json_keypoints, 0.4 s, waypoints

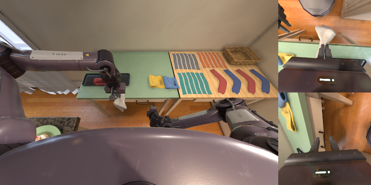R 378 -101 779, 65 -1 -76, -76 -3 -65, 35. L 404 135 963, 0 0 -100, 1 100 0, 3. Base. Head 0 60. Camera 122 0 1505, 49 0 -87, 0 -100 0
{"right": {"points": [300.2, -99.8, 870.3, 399.1, -99.8, 797.1, 357.6, -101.2, 761.5]}, "left": {"points": [403.4, 134.7, 1083.4, 403.7, 146.5, 963.4, 403.5, 123.7, 963.4]}, "base": [0.0, 0.0, 0.000], "head": [0.001, 1.051]}

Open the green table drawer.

{"right": {"points": [332.3, -51.7, 826.6, 433.7, -51.0, 757.4, 396.3, -51.8, 721.8]}, "left": {"points": [397.4, 167.6, 1083.0, 397.5, 180.4, 963.1, 397.4, 155.7, 963.0]}, "base": [0.2, 0.1, 0.000], "head": [0.001, 1.049]}
